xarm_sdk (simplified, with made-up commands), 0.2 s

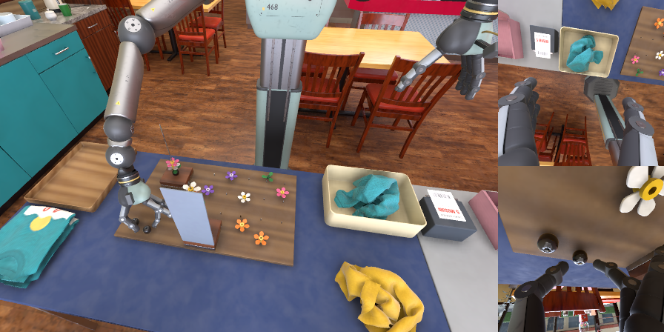R 699 -408 46, 44 21 -87, -37 93 3, 37, tips 0 -28 145, 23 103 129, 0 26 146, -23 103 129. L 469 354 438, 0 0 -100, 0 -100 0, 126, tips 0 76 145, 23 -74 147, 0 -74 147, -23 -74 147. Base. Camera 1045 -38 718, -69 -7 -72, -10 99 0
right.set_servo_cartesian([699.4, -407.5, 45.7, 178.0, 29.0, -159.1])
right.set_gripper_position(249)
right.move_thumb(0.0, -28.4, 144.8)
right.move_index(23.0, 103.2, 128.6)
right.move_middle(0.0, 26.3, 146.3)
right.move_ring(-23.0, 103.0, 128.9)
left.set_servo_cartesian([468.6, 354.1, 438.5, 180.0, 0.1, 0.0])
left.set_gripper_position(850)
left.move_thumb(0.0, 75.8, 144.9)
left.move_index(23.0, -74.1, 146.5)
left.move_middle(0.0, -74.1, 146.5)
left.move_ring(-23.0, -74.1, 146.5)
base.move(0.0, 0.0, 0.0)

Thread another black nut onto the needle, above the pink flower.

right.set_servo_cartesian([699.5, -407.8, 36.6, 178.0, 29.1, -159.1])
right.set_gripper_position(195)
right.move_thumb(0.0, -25.9, 144.4)
right.move_index(23.0, 101.0, 130.6)
right.move_middle(0.0, 22.6, 145.8)
right.move_ring(-23.0, 101.4, 130.7)
left.set_servo_cartesian([468.4, 354.0, 438.5, 180.0, 0.1, 0.0])
base.move(0.0, 0.1, 0.0)
